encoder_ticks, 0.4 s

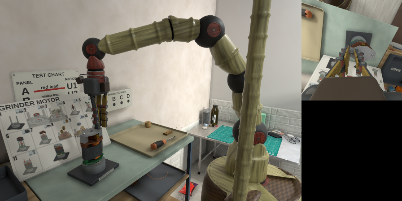R joints -52 13 17 74 0 76 -156, 410 481 191, 0 -1 -100, -46 89 -1, 16. Torso joints 60. Camera -244 781 440, 74 -64 -22, -65 -76 0
1459,2193,2242,2894,2045,2910,278,16,60

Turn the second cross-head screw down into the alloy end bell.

1460,2193,2242,2894,2045,2911,152,0,60
